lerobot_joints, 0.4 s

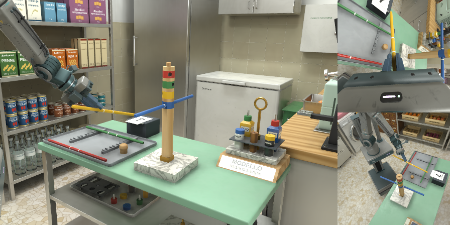R joints -39 7 -6 136 78 -22 69, 497 180 205, 73 2 -69, 59 -53 61, 11. Torso joints 512. Base. Camera 261 -908 482, 42 87 -26, 90 -43 2
{"j1.pos": -38.7, "j2.pos": 7.1, "j3.pos": -6.5, "j4.pos": 135.8, "j5.pos": 77.8, "j6.pos": -21.7, "j7.pos": 69.3, "grip.pos": 10, "t1.pos": 511.8, "forward.pos": 0.0, "left.pos": 0.0, "turn_left.pos": 0.0}

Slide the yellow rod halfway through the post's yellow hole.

{"j1.pos": -43.1, "j2.pos": 5.5, "j3.pos": -4.0, "j4.pos": 137.2, "j5.pos": 90.5, "j6.pos": -42.8, "j7.pos": 69.2, "grip.pos": 7, "t1.pos": 511.8, "forward.pos": 0.0, "left.pos": 0.0, "turn_left.pos": 0.0}
